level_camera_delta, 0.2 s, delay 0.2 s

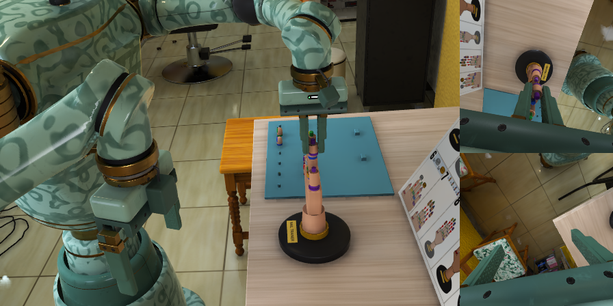R -145 419 464, 0 100 0, 36 0 93, 110. L 101 461 752, 0 100 -1, -100 0 7, 16. Base. Camera 1463, -6 52 85, 99 11 0

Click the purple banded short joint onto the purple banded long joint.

R500500500 L501533499500500500484 B500500500
